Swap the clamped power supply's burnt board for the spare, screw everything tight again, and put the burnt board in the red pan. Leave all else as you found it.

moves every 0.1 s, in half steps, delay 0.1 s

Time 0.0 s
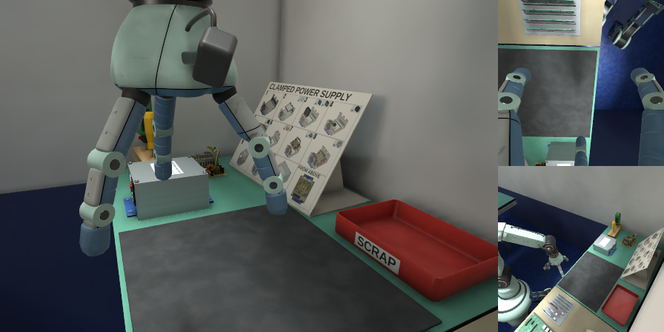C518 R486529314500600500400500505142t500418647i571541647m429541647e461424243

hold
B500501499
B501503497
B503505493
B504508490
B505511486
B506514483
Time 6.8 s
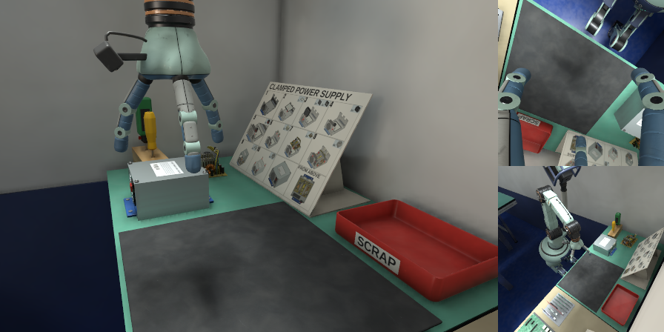C518 R476529358500600500458500591142t500418647i571541647m429541647e394442346

R472488565500484500500t500511499i491495499m509495499
R466486584500480500500t500507499i491495499m509495499
R461484594502476500500t500506500i490495500m510495500
R461484596501476502500t500505500i490494500m510494500
R458484597501476502500t500506500i489494500m511494500
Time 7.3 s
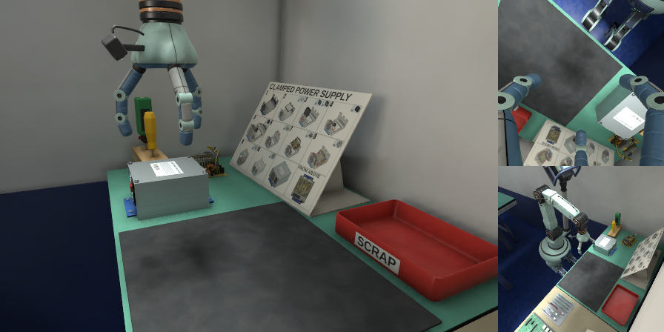C518 R468525376501600499443501582113t500434646i555532646m445532646e391441342

R458484597502474500500t500507500i490494500m510494500
R458484597502474500500t500508500i490494500m510494500
R458486599501476502500t500508500i491495500m509495500
R460490597501476502500t500508500i496497500m504497500
R460494599501474502500t500509500i497498500m503498500
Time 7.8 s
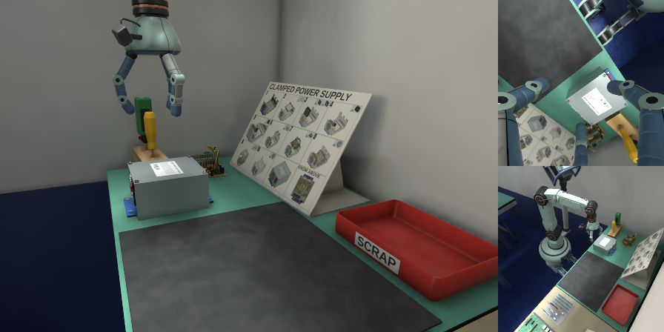C518 R457521403501600499426501567084t500445647i541524647m459524647e398442342

R458498599502474500500t500509500i498499500m502499500
R458500599502476500500t500502500i493496499m507496499
R458502599501476502500t500511498i481489495m519489495
R459502601501474502500t500504499i496497499m504497499
R460502599504474501500t500502500i505503501m495503501
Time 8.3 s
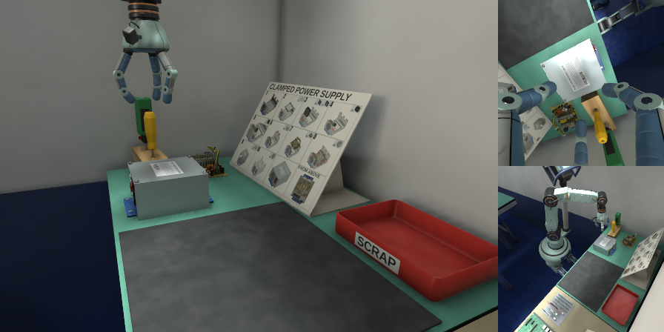C518 R445520430500600499412501547064t500455646i532519646m468519646e407445354

R458504599504476501500
R458504597501476502500
R460502599501474502500
R460502597502476500500
R458502599502476500500
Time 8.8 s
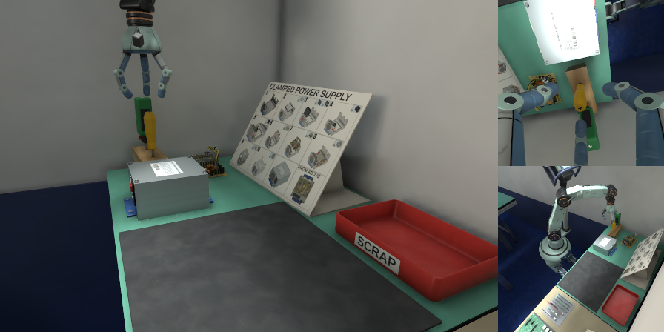C518 R434520457500600499403500525069t500457646i537521646m463521646e410452374

R461504596502476500500
R465504588502478500500
R471502569502482500500
R478502548502488500500
R490502524502494500500
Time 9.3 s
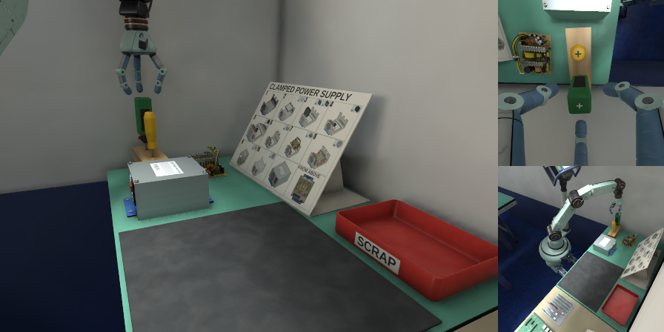C518 R424520481500600499400500504069t500457646i537521646m463521646e408464397

R498500508
R500500500500500500500
hold
R500502500t500504500i496498500m504498500
R502514500
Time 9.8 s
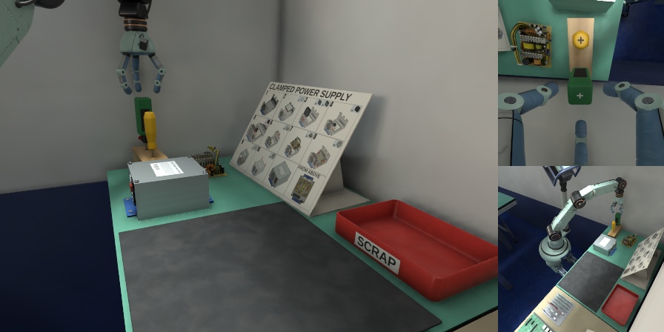C518 R422520485500600500400500501069t500457646i537521646m463521646e407467400

R502530500t500504500i496498500m504498500
R502546500t500503500i496498499m504498499
R502554500t500511498i486492496m514492496
R500554500t500504499i495497499m505497499
R500556498t500510498i488493497m512493497
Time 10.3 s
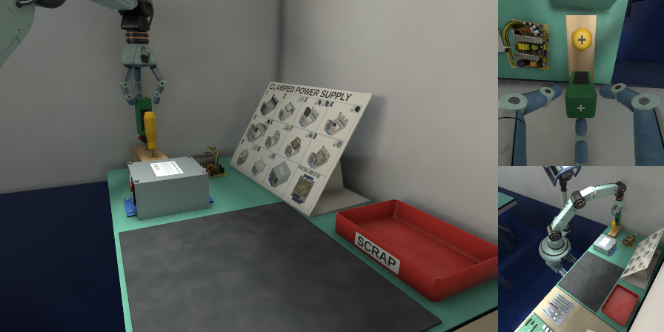C518 R422530485500600500400500501055t500464646i530518646m470518646e408467399

R500556498t500495501i507503502m493504502
R500556500t500495502i508504502
R500552500t500493502i510504503m490505503
R500540500t500498501m496502501
R500520500i501500500
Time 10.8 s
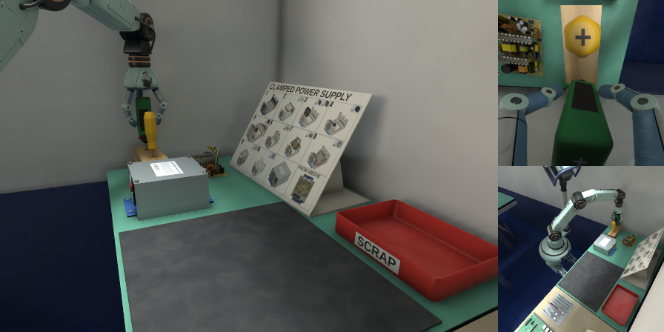C518 R422545485500600500400500501058t500463647i532519647m469518646e409468400

Ri498499500
Ri498499499
hold
R500500500500504500500
R500500500500516500500
R500500500500526500500
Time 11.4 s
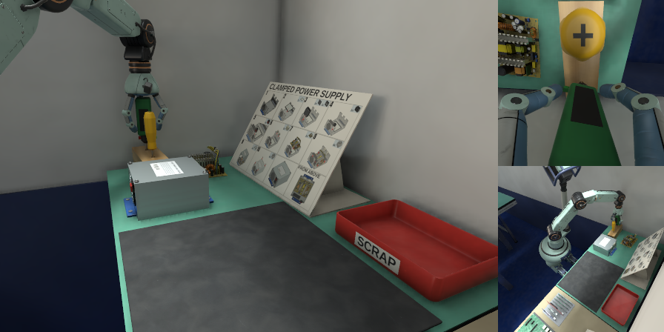C518 R422547485500600500400500503059t500462647i533519647m468519647e409468401

R502500500500530500500
R502500500500528500500
R500500500500518500500
hold
hold
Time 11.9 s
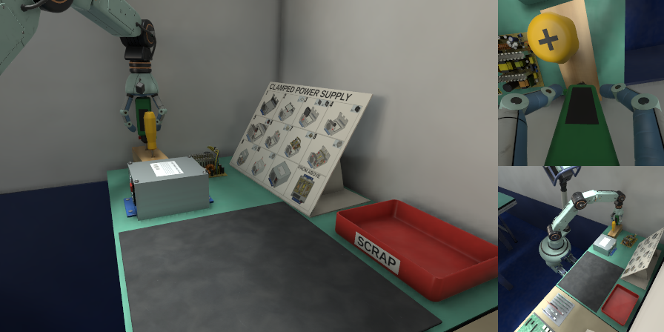C518 R423547485500600500403500526059t500462647i533519647m468519647e410468401

hold
Rt500506500i496498500m505497500
R500500498
Rt500506500i496498500
Rt500506500i496498500m505497500
Rt500506500i496497500m505498500
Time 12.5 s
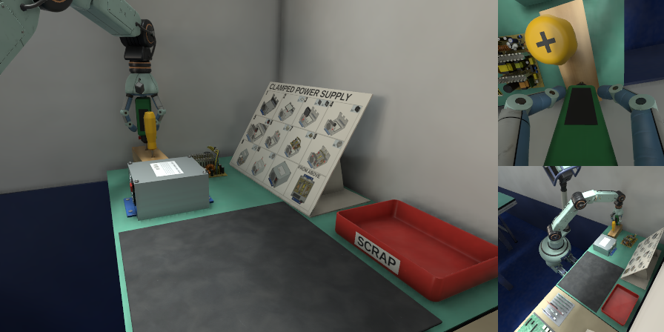C518 R423547484500600500403500526049t500468647i529517647m472516647e410468400

Rt500501499i500499500m505497500
Rt500507498i493495498m507496498
R500500500t500519492i478487490m520488490
Rt500530486i465480480m532482480
Rt500532483i462477475m535479475
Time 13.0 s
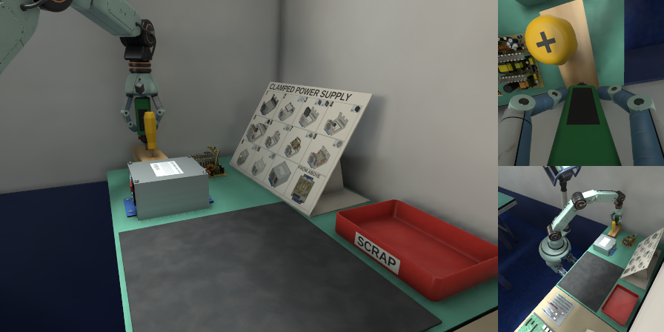C518 R423547484500600500403500526042t500472647i527517646m476514646e410468400

hold
Ri464476476m534480477
R500496500t500530485m534481477
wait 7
R500496500t500529485i465475476
hold
hold
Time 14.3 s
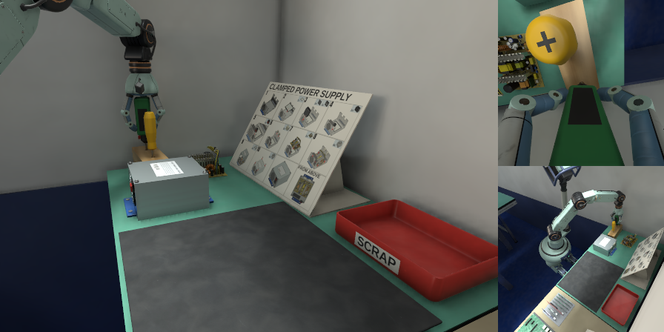C518 R423547484500600500403500526040t500473646i526517646m477513646e410468400

hold
R500474498
R500448498
R498432500
R500424500
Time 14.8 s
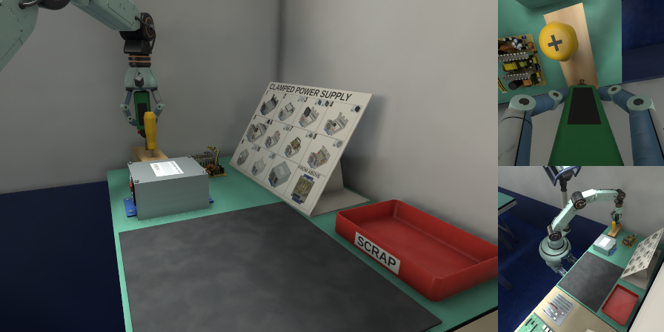C518 R423542484500600500403500526040t500473646i527517646m478513646e409467399

R507416497
R520420492
R547444482
R572474472
R582492460i464475475
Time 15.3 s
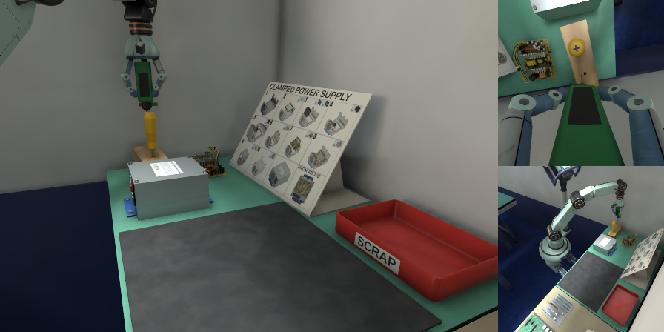C518 R428522482500600500403500526040t500473646i527517646m478513646e410466398

R579498451498500500500
R574500438
R568502430498500500500
R568500424
R563502427
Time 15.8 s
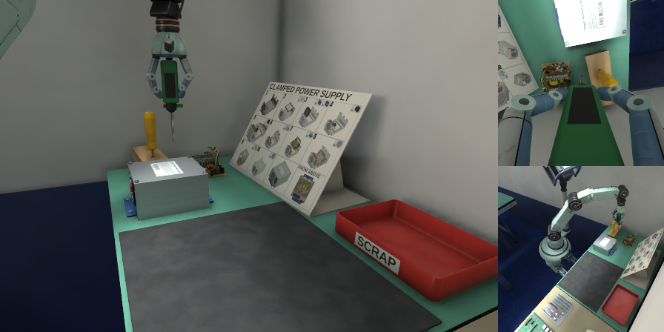C518 R449522468499600499403500526040t500473646i527517646m478513646e417461388

R549502440498500500500
R535500457
R520498478
hold
R500498500
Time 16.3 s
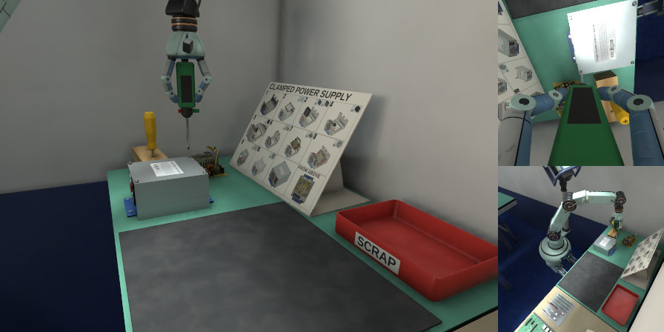C518 R461523454499600499403500526040t500473646i527517646m478513646e419457379

hold
hold
Ri464474474m533482478
hold
R500500500
hold
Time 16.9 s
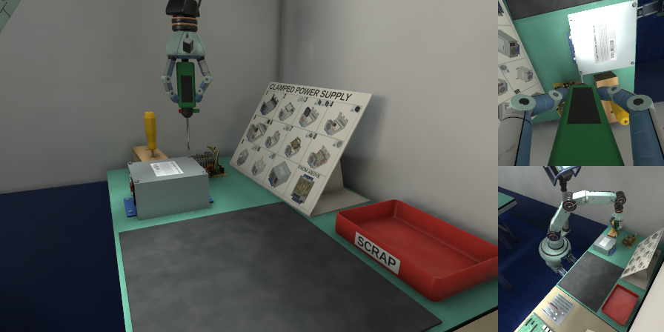C518 R461523454500600498403500526040t500473646i527516646m478514646e419457379

hold
hold
R500504498
R500508498
R500510500
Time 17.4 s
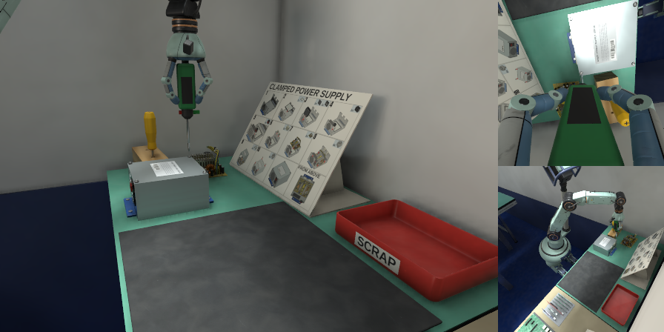C518 R461524454500600498403500526040t500473646i527516646m478514646e419457379

R500512500t501530485m532481479
R500512500
R500512500
R500512500
R500510500
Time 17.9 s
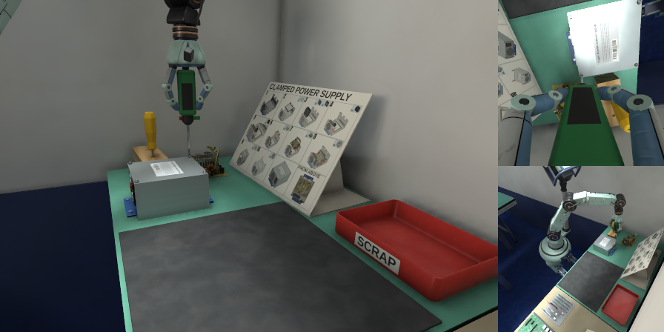C518 R461527454500600498403500526040t500473646i527516646m478514646e420458379

R500512500
R500514500
hold
Rt501529485i465475475m531482480
hold
